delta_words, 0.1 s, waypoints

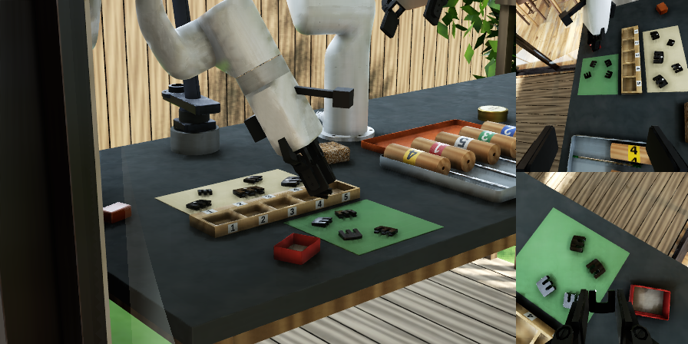R 81 371 1205, 47 87 -16, -35 2 -94, 29. L 258 186 1483, -35 71 -61, -63 31 71, 89. Camera 1270, 0 29 96, 100 1 0

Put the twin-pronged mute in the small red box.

R left 45 down 17 near 55 cw 9 tipleft 2 close 29 L right 0 tipaway 0
